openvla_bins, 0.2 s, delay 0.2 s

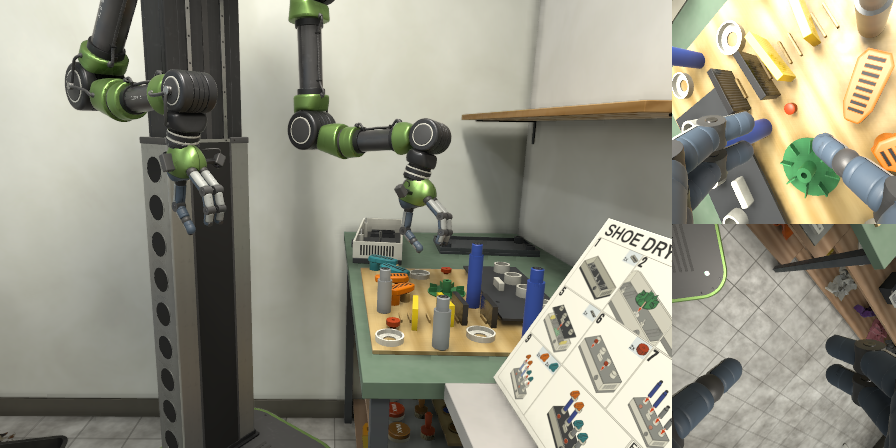R -251 -4 875, 28 96 -4, 73 -23 -65, 60, tips 0 -39 145, 12 38 146, -12 38 146. L 207 40 1041, 21 95 -22, -71 31 64, 41, tips 0 29 145, 12 -29 147, -12 -29 147. Base. Camera 396, 1 -98 -21

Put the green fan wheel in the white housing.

128 128 128 128 128 128 121 128 128 128 128 128 128 128 128 128 137 138 139 148 145 135 89 128 128 128 128 128 128 128 128 128 128 128 128
